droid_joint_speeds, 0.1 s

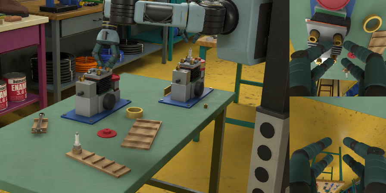R joints 96 43 -96 92 78 -93 16, 548 -247 220, 16 -25 -96, 84 54 0, 19, tips 19 -18 131, 19 17 131, -19 17 131, -19 -17 131. L joints 95 47 -100 85 -93 99 -114, 507 308 190, -14 25 -96, -88 -48 0, 18, tips 19 17 131, 19 -17 131, -19 -15 130, -19 15 131. Torso joints 714. Base. Camera -837 1414 648, 67 -67 -32, -69 -72 3

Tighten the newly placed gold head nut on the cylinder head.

[0.00, 0.00, 0.00, 0.00, 0.00, 0.00, 0.00, 0.84, 0.000, 0.000, 0.000, 0.000, 0.000, 0.000, 0.000, 0.000, 0.000, 0.000, 0.000, 0.000, -0.08, -0.01, -0.01, -0.01, -0.01, -0.06, 0.07, 0.84, 0.000, 0.000, 0.000, 0.000, 0.000, 0.000, 0.000, 0.000, 0.000, 0.000, 0.000, 0.000, 0.000, 0.000, 0.000, 0.00]
